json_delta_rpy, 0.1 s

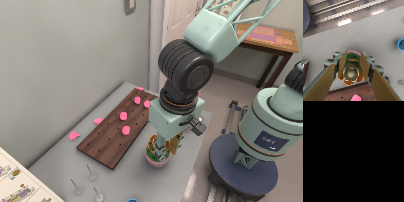R 612 -426 120, 0 -1 -100, 91 -42 0, 40. Camera 907 -343 636, -65 -33 -68, -48 88 3

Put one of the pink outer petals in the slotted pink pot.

{"arm": {"position": {"x": 0.5, "y": 1.9, "z": 9.0}, "grip": 0.28}}
